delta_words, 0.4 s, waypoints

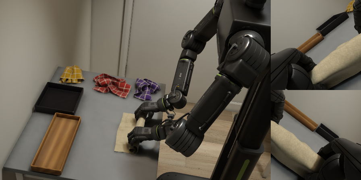R 138 1085 1115, -33 94 -8, -94 -32 13, 13, tips 13 24 104, 18 50 105, 3 50 105, -11 48 103, -23 47 92. L 112 1084 992, -30 94 16, 94 32 -13, 15, tips 12 -23 104, 18 -50 105, 4 -51 105, -11 -51 103, -23 -47 92. Base. Camera 1111, 7 63 77, 99 -11 0

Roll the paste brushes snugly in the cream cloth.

R left 4 away 1 tipnear 2 tipright 16 close 13t500513497i500493498m500498499r500497499l500500500 L left 3 tipnear 2 tipright 16 close 15t502487497i500505498m500504499r501503499l500500500 B500500500
